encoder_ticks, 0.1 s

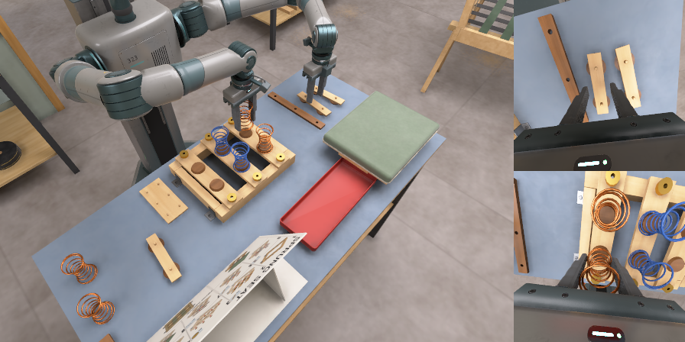R joints 113 2 -100 98 -68 79 91, 496 110 972, 0 -1 -100, 0 -100 1, 58. L joints 104 68 -102 107 95 -90 -146, 546 440 909, 0 0 -100, 8 100 0, 50. Torso joints 612. Base. Camera 1087 -395 1771, -42 39 -82, 70 71 -2
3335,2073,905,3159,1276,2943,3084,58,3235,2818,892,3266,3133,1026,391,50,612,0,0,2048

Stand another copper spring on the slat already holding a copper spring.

3321,2072,894,3168,1257,2927,3093,47,3235,2819,892,3267,3133,1027,391,50,612,0,0,2048
